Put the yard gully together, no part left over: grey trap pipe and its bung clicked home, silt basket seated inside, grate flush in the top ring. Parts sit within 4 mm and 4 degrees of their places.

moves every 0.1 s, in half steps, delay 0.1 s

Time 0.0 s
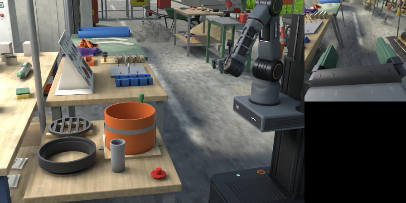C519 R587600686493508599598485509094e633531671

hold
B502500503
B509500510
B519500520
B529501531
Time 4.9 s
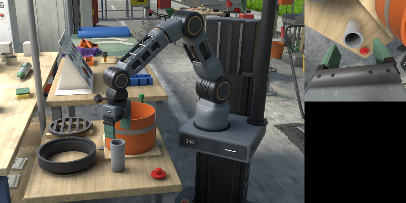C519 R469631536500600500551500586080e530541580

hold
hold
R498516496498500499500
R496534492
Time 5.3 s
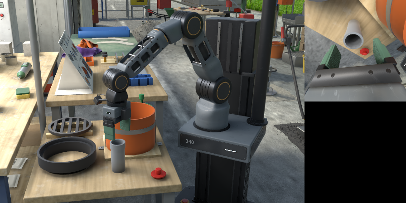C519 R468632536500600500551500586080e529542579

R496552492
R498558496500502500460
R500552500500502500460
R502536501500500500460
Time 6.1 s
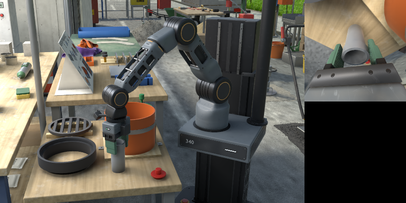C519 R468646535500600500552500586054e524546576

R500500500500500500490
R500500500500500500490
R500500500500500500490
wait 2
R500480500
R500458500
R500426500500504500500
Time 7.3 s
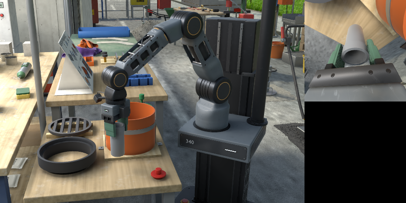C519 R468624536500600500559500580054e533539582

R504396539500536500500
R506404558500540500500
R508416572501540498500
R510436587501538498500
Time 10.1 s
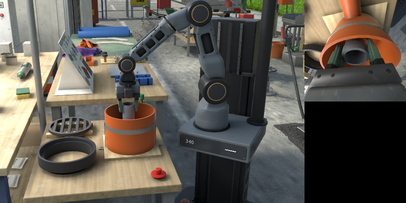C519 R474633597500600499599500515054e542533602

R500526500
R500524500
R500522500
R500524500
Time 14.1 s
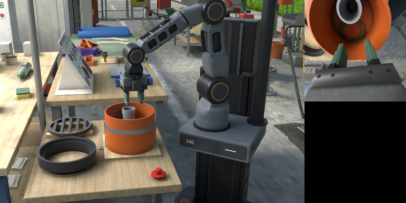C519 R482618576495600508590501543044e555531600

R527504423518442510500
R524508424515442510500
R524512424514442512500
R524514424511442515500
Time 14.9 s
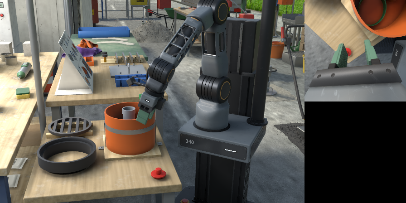C519 R493623544465593510528500596044e556531594

R522538427502442518500
R520550429501442520500
R518562429499444519500
R518576439497454515500
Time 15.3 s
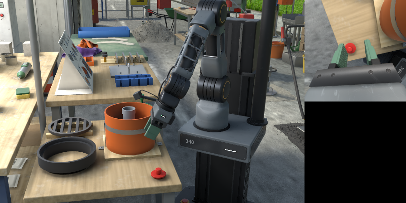C519 R497633529451587494486499599044e553533586

R513582453496468509500
R508572474497482505500
R502552490498492503500
R501526498
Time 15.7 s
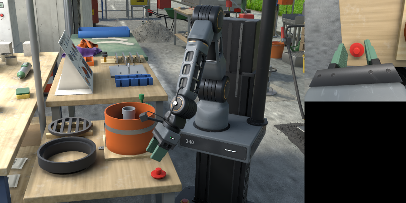C519 R500648522449584485471499596044e548537575

hold
hold
hold
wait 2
R497500500
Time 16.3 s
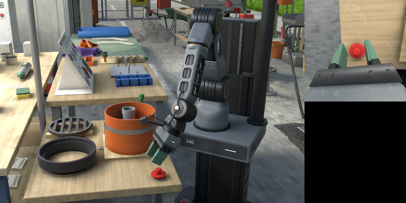C519 R500649522448584484471500596044e548537574

hold
hold
hold
R503512500
R507526497498498499500
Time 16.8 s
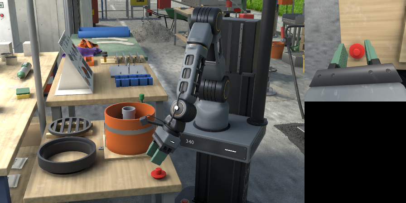C519 R500649522448584484471500596044e547538573

R507542497
R504548498498500499460
R503542500500500500460
R501528498500500500460
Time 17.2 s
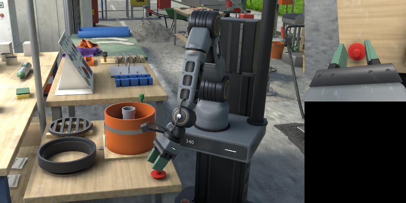C519 R501658522449585483470501595044e544542567

R500514500500500500461
R500504500
hold
hold
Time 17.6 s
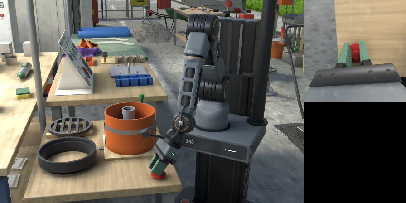C519 R501660522449585484470501595020e544542565

hold
hold
R500480500
R499456502
R497424508500504500500
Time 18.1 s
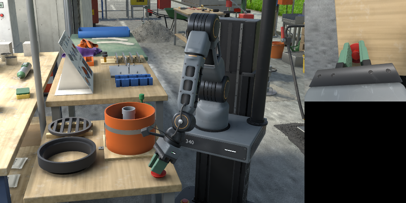C519 R501656522449584483470501595020e545540569

R493404517500506500500
R488394531501512498500
R483396545501518498500
R479404558501524498500
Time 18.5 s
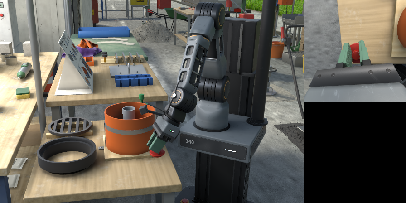C519 R498635528448585487478501597020e553533586

R473412574502526501500
R466426586502528501500
R462438593502528501500
R459450601500528500500
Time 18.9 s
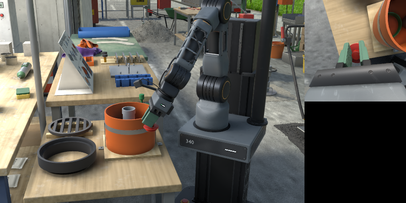C519 R492619544447585497496501600020e562530602

R457460607500528500500
R458470609503530500500
R456478611503530500500
R456488611502528501500
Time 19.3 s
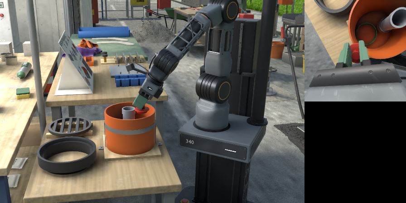C519 R483612566448585508516501599020e569531608

R455494613502526501500
R456502611502522501500
R456512608502518501500
R463522591502512501500
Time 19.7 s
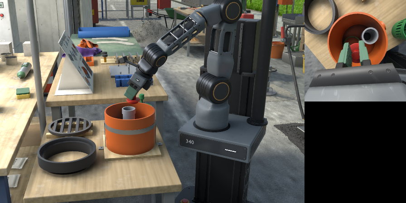C519 R474612589449585516531501595020e570531605

R471528570
R484534537
R494534515
R499524502
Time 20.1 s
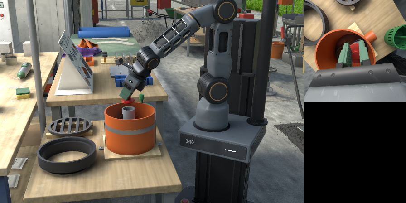C519 R470619598449584517534501594020e565530603

hold
R500502500
hold
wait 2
R501510498
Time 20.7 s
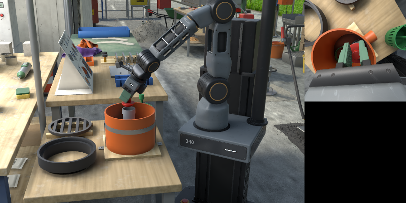C519 R470620598449584517534501594020e564530603

R501520496
R500526497
R500526500
R500524503
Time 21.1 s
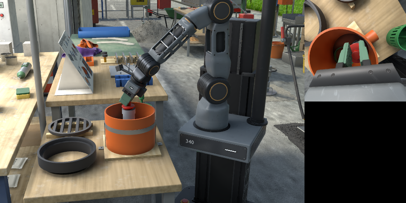C519 R470625598450585517534501594020e561530602

R497520500
R497520500
R497526500
R496526502
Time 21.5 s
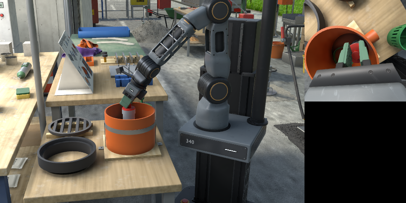C519 R470626598449584517534501594020e560530602

hold
hold
R497518500
R499510502
R500504500
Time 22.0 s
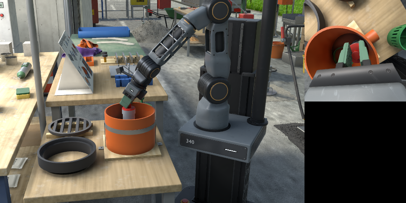C519 R470626598449584518534501594020e560530602

R500498500
R500496500
hold
hold
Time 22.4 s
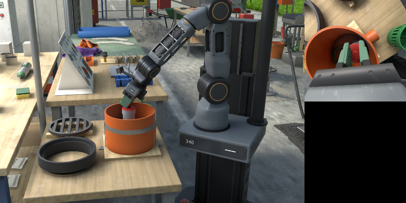C519 R470626598449584517534501594020e561530602

R500500500
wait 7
R500500500500500500522
hold
hold
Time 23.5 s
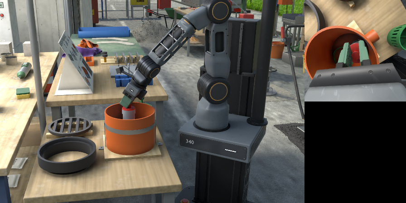C519 R470626598449584517534501594023e561530602

hold
hold
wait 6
R503500500
hold
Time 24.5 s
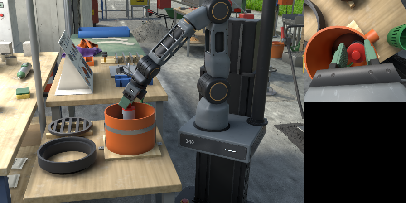C519 R470626598449584517534501594042e561530602

hold
hold
R500480500
R500460500
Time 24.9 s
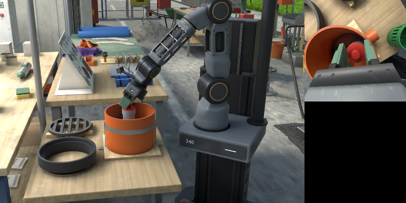C519 R471625598449584517534501594042e562530603

R503452507500502500500
R506458519501504498504
R513472548501516498500
R521486578500530500500
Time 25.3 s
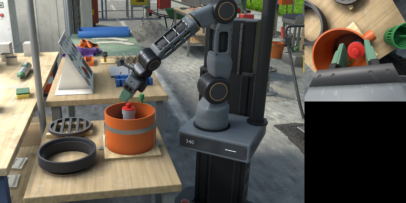C519 R471616600450585519536500593043e569530604

R527500597498546499500
R530508604500556497500
R531514602501560498500
R533518603501560498500
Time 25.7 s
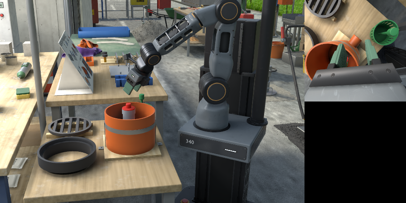C519 R477616620460585533564501577046e570530603

R532522601501554498500
R530522594501546498500
R523518572500530500500
R514510549502514501500
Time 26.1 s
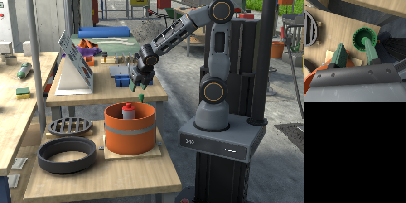C519 R483621640475586545587500549046e564530603

R506506526
R503502510
hold
hold
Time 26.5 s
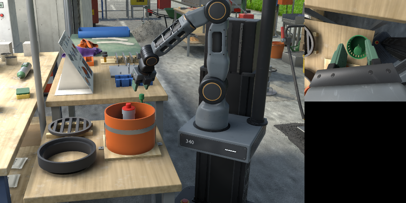C519 R484622645476585546589500547046e563530603

R500514500
R500528500500502500500
R500542500
R500546500498500499469
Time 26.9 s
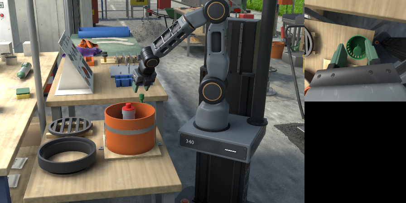C519 R484625645476585546589500546046e560530604

R500540500
R500526500
R502514501
hold
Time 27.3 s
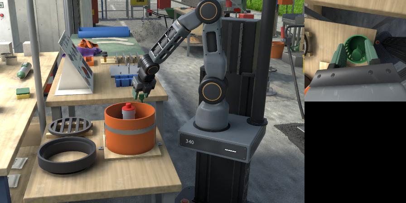C519 R484633645476586546589500546037e555531605

R500500500
hold
hold
hold
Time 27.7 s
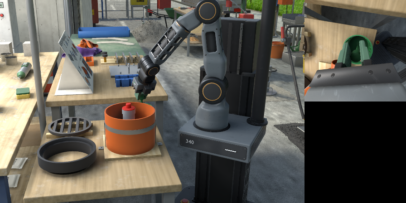C519 R484633645476586546589500546023e554531605

R500500500500500500490
R500496500
R500480500
R500458500
R500430500500498500500
R500406497500492500500
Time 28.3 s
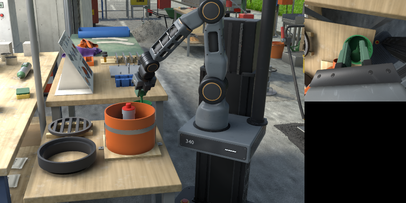C519 R484625645476586546589500546023e561530603

R499392492500482500500
R495388482500474500500
R492396470500468500500
R490402459500464500500
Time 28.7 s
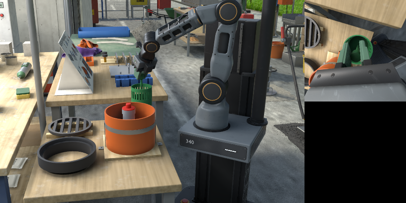C519 R484603641469586541580500561023e576531599

R489412443500462500500
R488422430500460500500
R484436418500460500500
R484446408500460500500
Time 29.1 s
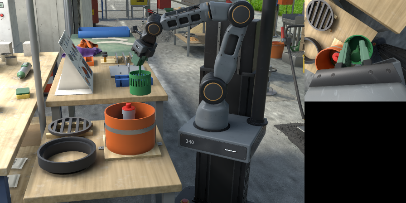C519 R481586628459586531560500580023e585534599

R482460400500460500500
R483472395500460500500
R482484393500460500500
R482494390499460502500
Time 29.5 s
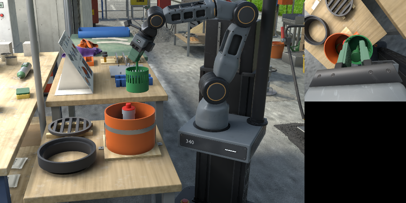C519 R478579606452586519535499594023e587534605

R481504387499464502500
R481512387500468500500
R482522393500474500500
R484532404500482500500
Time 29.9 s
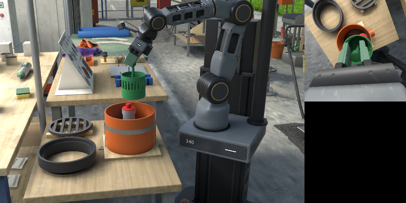C519 R475581584449585507513499599023e581532609

R489540429
R493546458500496500500
R497564483
R498578496
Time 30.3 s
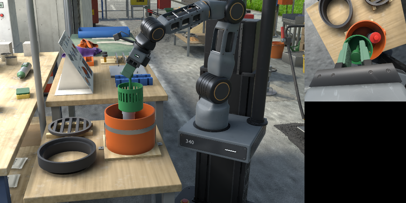C519 R474591573448585505508499600023e574531608

R500588500
R500590500
R500592500
R500586500
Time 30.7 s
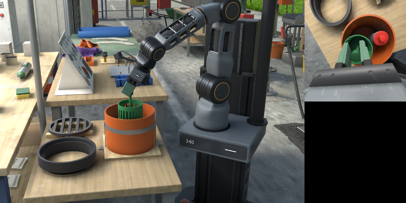C519 R473609573448585505508500600023e568530605

R502570501
R503550500
R503526500
R500508500
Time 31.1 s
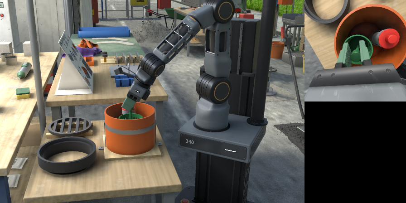C519 R474621573448586505509500600023e562530603

hold
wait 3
R501510498
R501522498
R501530498
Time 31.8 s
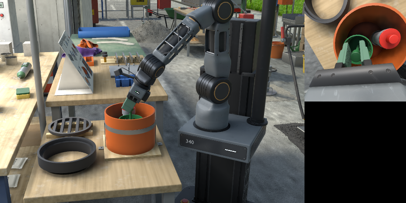C519 R474622573448586505508500600023e561530602

R500528500
R500524500
R500518500
R501510498
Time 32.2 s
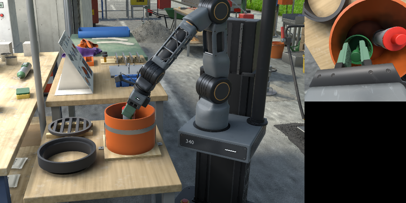C519 R474628573449586505508500600023e557530600

hold
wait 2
R500502500500500500521
hold
hold
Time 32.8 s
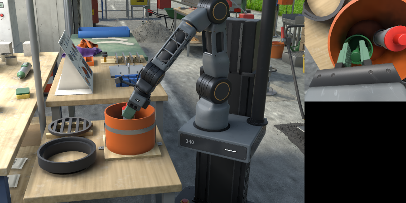C519 R474629573448586505508500600023e557530600

hold
hold
hold
hold
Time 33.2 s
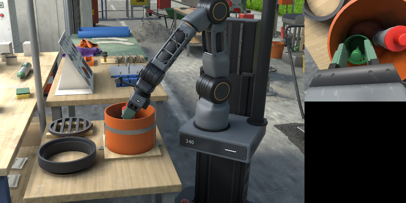C519 R474629573449586505508500600044e557530600

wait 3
R500482500
R500462500
R497442498
R490436493500500500503
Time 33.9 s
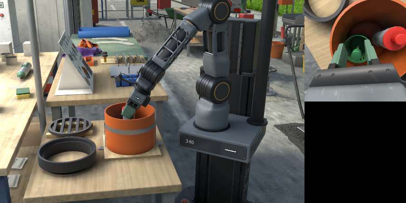C519 R474624573448586505509500600044e561530602

R469448478
R445470459
R425496443500500503500
R415510436499500504500
